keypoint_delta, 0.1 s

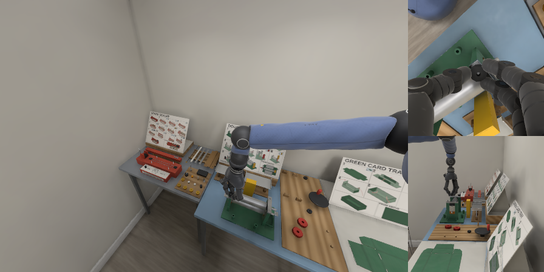R 143 652 424, -1 100 0, -41 0 91, 13, tips 0 -18 176, 15 18 178, -15 17 178. Base. Camera 828, 0 56 83, 100 0 0

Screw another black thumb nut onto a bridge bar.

R500502500488500509510500488t500509496i500492497m500493498 B500500500
